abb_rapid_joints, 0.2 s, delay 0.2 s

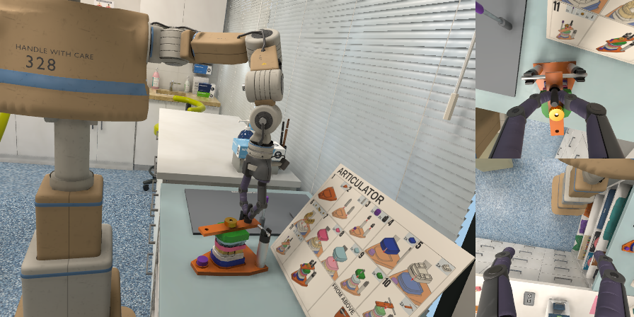R joints 143 28 -98 117 -84 49 88, 285 -197 424, 0 0 -100, 0 100 0, 126, tips 0 -74 146, 0 74 147. L joints 103 47 -126 81 -65 13 -46, 420 432 138, 0 0 -100, 98 19 0, 5, tips 0 11 145, 0 -11 145. Torso joints 673. Base. Camera 1106 102 509, -88 36 -30, 33 93 15
T_ROB_R: MoveAbsJ [142.8,27.9,-98.3,117.0,-83.9,48.9,88.3], vmax, fine, tool0;
T_ROB_R: g_MoveTo 126.1;
T_ROB_R: Set_thumb [0.0,-74.4,146.1];
T_ROB_R: Set_index [0.0,73.6,146.7];
T_ROB_L: MoveAbsJ [103.3,47.2,-126.5,80.6,-65.0,13.2,-45.8], vmax, fine, tool0;
T_ROB_L: g_MoveTo 5.5;
T_ROB_L: Set_thumb [0.0,11.2,144.6];
T_ROB_L: Set_index [0.0,-10.9,145.3];
Set_torso [673.0];
Set_base [0.0,0.0,0.0];

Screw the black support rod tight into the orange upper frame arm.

T_ROB_R: MoveAbsJ [142.9,27.9,-98.4,116.9,-84.0,49.0,88.2], vmax, fine, tool0;
T_ROB_L: MoveAbsJ [103.6,47.7,-126.7,81.3,-64.4,12.7,-102.7], vmax, fine, tool0;
T_ROB_L: g_MoveTo 0.0;
T_ROB_L: Set_thumb [0.0,-5.5,136.4];
T_ROB_L: Set_index [0.0,15.2,131.0];
Set_torso [672.2];
Set_base [0.0,0.1,0.0];
